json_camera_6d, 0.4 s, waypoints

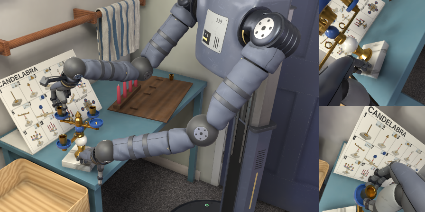R -368 10 1300, -3 87 49, -67 -38 63, 19, tips 14 29 124, 24 63 126, 6 62 125, -10 42 56, -22 42 51. L -240 239 1282, -19 81 56, 48 57 -66, 96, tips 15 12 123, 21 -106 124, 4 -107 125, -13 -107 122, -28 -104 102. Base. Camera 882, 3 -87 -49
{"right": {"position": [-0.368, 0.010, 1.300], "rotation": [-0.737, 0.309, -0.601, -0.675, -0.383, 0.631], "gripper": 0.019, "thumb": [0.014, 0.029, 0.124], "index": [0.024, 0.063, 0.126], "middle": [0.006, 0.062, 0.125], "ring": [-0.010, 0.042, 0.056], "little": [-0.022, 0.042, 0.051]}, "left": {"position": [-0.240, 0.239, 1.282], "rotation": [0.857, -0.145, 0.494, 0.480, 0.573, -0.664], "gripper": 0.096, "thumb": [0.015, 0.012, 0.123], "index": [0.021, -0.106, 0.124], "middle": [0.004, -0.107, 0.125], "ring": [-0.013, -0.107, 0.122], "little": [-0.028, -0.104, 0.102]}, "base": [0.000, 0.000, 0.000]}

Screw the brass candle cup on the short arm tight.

{"right": {"position": [-0.369, 0.010, 1.298], "rotation": [-0.726, 0.322, -0.608, -0.688, -0.373, 0.623], "gripper": 0.017, "thumb": [0.014, 0.028, 0.124], "index": [0.024, 0.064, 0.126], "middle": [0.006, 0.063, 0.125], "ring": [-0.010, 0.042, 0.056], "little": [-0.022, 0.042, 0.051]}, "left": {"position": [-0.241, 0.239, 1.282], "rotation": [0.857, -0.146, 0.494, 0.480, 0.573, -0.664], "gripper": 0.096, "thumb": [0.015, 0.012, 0.123], "index": [0.021, -0.105, 0.124], "middle": [0.004, -0.107, 0.125], "ring": [-0.013, -0.107, 0.122], "little": [-0.028, -0.104, 0.102]}, "base": [0.000, 0.000, 0.000]}
